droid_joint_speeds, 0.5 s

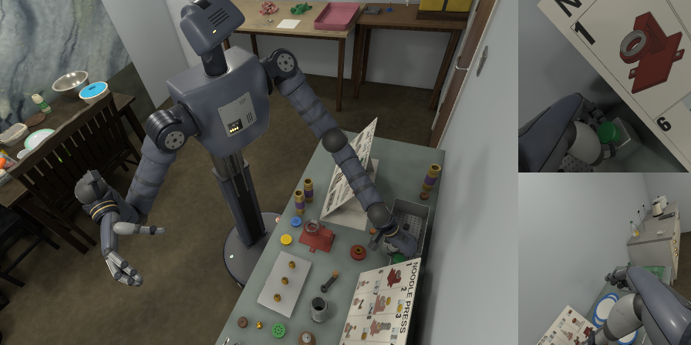R joints -4 41 62 136 68 -87 74, 400 -439 1383, 70 57 -44, 63 -77 1, 96, tips 15 -12 123, 21 106 124, 4 106 125, -13 107 122, -28 104 102. L joints 41 11 -41 47 3 -53 54, 681 198 896, -1 0 -100, -94 -35 0, 19, tips 16 -23 124, 15 -71 125, 6 -43 70, -10 -40 62, -21 -40 56. Torso joints 908. Base. Camera 850 -358 1963, -59 31 -74, 60 78 -15

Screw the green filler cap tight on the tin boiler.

[0.00, 0.00, 0.00, 0.00, 0.00, 0.00, 0.00, 0.00, 0.000, 0.000, 0.000, 0.000, 0.000, 0.000, 0.000, 0.000, 0.000, 0.000, 0.000, 0.000, 0.000, 0.000, 0.000, 0.11, 0.22, -0.16, -0.14, 1.42, 0.47, -1.97, 0.96, 0.000, 0.014, 0.003, -0.002, -0.012, 0.003, 0.000, 0.000, -0.006, 0.000, -0.001, -0.003, -0.002, 0.001, -0.002, 0.000, 0.000, 0.000, 0.000]
